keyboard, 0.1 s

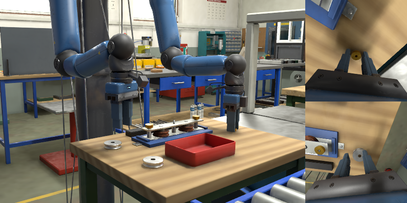R -89 231 960, 0 100 0, -55 0 -84, 36. L 289 293 1161, 1 100 0, 50 0 87, 33. Base. Camera 1191, 0 17 99, 100 0 0

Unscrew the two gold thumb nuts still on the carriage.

R> d15 r3 w12 q2 L> r5 w1
